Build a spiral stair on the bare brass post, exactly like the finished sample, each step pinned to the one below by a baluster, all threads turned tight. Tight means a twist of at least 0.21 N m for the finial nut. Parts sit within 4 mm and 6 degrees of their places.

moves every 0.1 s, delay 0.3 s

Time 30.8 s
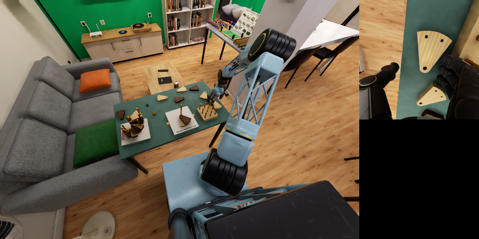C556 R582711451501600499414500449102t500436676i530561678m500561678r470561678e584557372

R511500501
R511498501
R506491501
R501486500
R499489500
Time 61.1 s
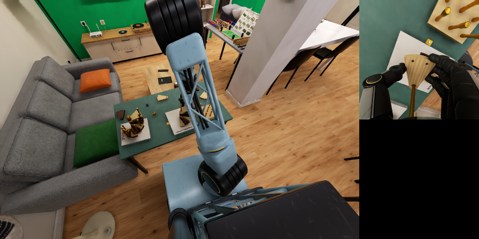C556 R511688407500600498573499431061t500457675i530531678m500541679r470527678e494526341

R500500500t500513498i500494499m500487498r500497499
Rt500501500i500499500m500499500r500499500
Rt500499500i500501500m500501500r500501500
hold
Rt500500499i500501500m500501500r500501500
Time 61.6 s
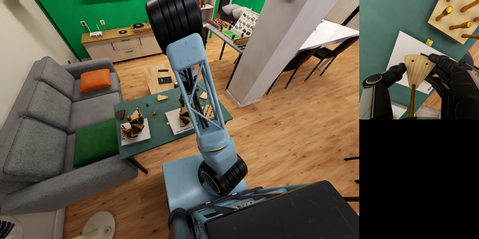C556 R511689407500600499573499431061t500457675i530531678m500541679r470527678e494527342

Rt500499500i500501500r500501500
Rt500499500i500502500m500501500r500502500
Rt500499500i500503500m500501500r500502500
R500496500t500499500
R500488500
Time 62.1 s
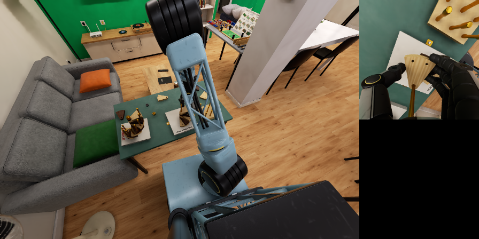C556 R511689407500600499573499432067t500454675i530533678m500544679r470529678e494527342

R500483500
R500482500t500501500i500502500m500499500r500503500
R501487500t500502500i500505500m500498499r500507500
R500493500m500497499r500510500
Rt500503500m500497499
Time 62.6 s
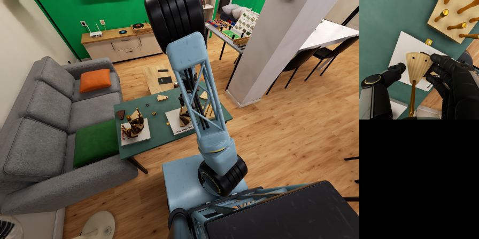C556 R511684407500600499573499431068t500454675i530536678m500545679r470530678e495525340

R500500500m500498500
hold
Rm500499500
R500499502t500498500i500503500m500502500r500503500
R503496511500501500500t500495500i500506500m500505500r500506500
